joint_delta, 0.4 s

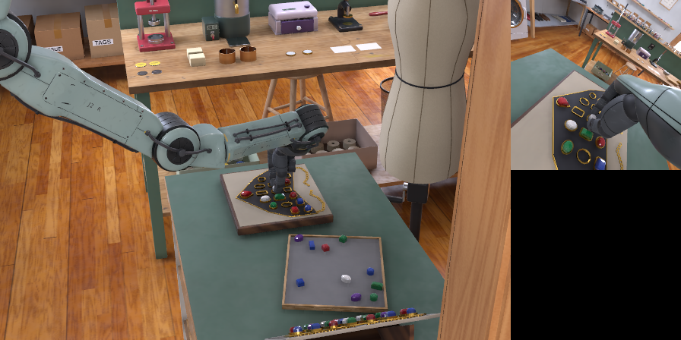R joints -8 42 46 38 -83 -73, 688 219 50, -12 4 -99, 17 99 2, 3, tips 19 40 149, 21 72 150, 8 52 84, -13 49 75. Torso joints 766. Camera 53 -1232 993, 32 81 -49, 92 -39 -3

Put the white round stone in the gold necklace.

R500502490500507495497t500502499i500498499m500500500r500500500
